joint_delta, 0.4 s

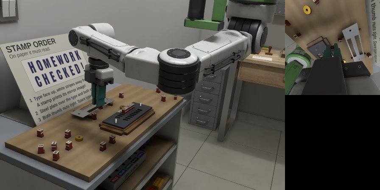R joints -82 80 85 98 -80 -96 -88, 729 243 99, 0 1 -100, 95 -30 0, 13. Torso joints 373. Base. Camera 184 1010 487, 42 -84 -35, -88 -47 7

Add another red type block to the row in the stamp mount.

R456476511646504479239487 B500500500
